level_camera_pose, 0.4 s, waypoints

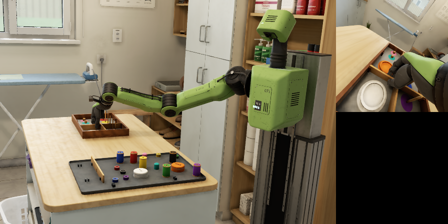R -318 540 1887, -12 99 5, -39 -9 92, 4, tips 14 36 125, 24 56 125, 6 55 126, -10 43 56. Base. Camera 574, 1 24 97, 100 -5 0
R421635722488599505461491592004t500500500i500500500m500500500r500500500 B500500500

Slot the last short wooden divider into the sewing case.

R420622722486599504460491591014t501496500i500506500m500507500r500498507
